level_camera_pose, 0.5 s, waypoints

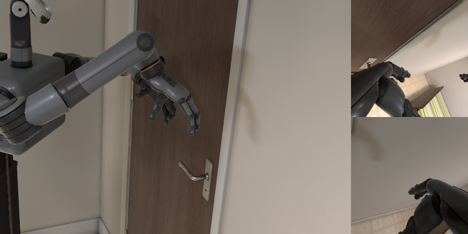R 42 631 1331, 0 100 0, 94 0 -34, 96, tips 17 -13 122, 29 106 123, 6 107 125, -18 107 121. L -12 712 1616, -15 16 -98, -89 -45 6, 96, tips 17 13 122, 29 -106 123, 6 -107 125, -18 -107 121. Camera 2004, 3 42 91, 100 -7 0
R510658583500600500594500466096t500500500i500500500m500500500r500500500 L497678654485516402411455506096t500500500i500500500m500500500r500500500

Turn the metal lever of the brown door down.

R511658583 L499690643511455411431432525096
